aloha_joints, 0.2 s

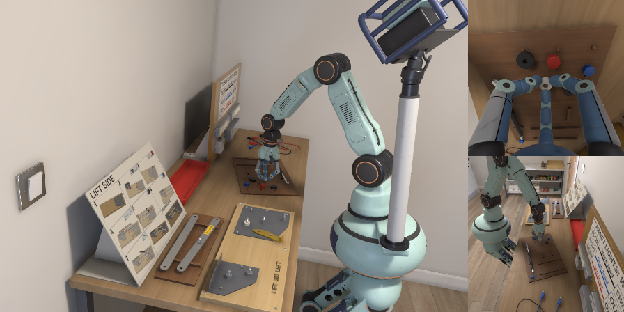R joints 30 22 116 7 35 -19, 361 -216 48, 0 0 -100, 96 -27 0, 16, tips 0 -16 145, 14 7 144, -14 8 145. Torso joints 268. Base. Camera 247 1396 784, 15 -91 -38, -98 -20 9
[0.517, 0.382, 2.026, 0.118, 0.609, -0.338, 0.11, 0.000, -0.016, 0.145, 0.014, 0.007, 0.144, -0.014, 0.008, 0.145, 0.268, 0.000, 0.000, 0.000]

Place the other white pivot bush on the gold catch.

[0.493, 0.312, 2.042, 0.104, 0.662, -0.300, 0.01, 0.000, -0.008, 0.142, 0.003, 0.002, 0.139, -0.003, 0.002, 0.139, 0.268, 0.000, 0.000, 0.000]
